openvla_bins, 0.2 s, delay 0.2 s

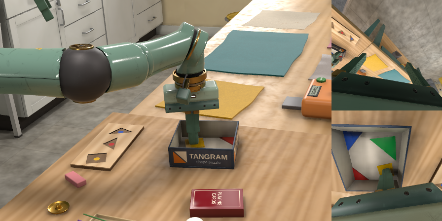R 59 59 1190, 7 91 41, -100 9 -1, 0. L -294 -249 1368, 40 80 44, -23 -38 90, 110. Camera 558, -8 -91 -40

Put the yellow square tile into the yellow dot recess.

134 129 127 128 128 128 0 128 128 128 128 128 128 255
